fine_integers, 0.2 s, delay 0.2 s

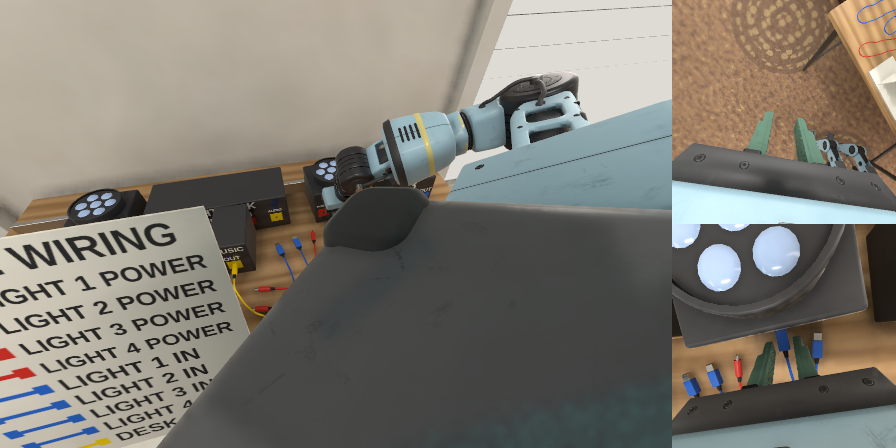R 395 -503 48, 27 -23 -94, -64 -77 0, 26. L 288 570 332, 35 0 -94, -1 -100 0, 30. Base. Head -58 48. Camera 140 -67 565, 36 -57 -74, -85 -53 0
39491,-50288,4760,27950,-10171,5043,2587,28788,57018,33233,-30897,109,-5506,3034,0,0,0,-10107,8376

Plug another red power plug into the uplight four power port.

39273,-49456,6432,28148,-9752,5069,2587,28798,57010,33235,-30897,110,-5505,3034,16,-15,1,-10101,8375
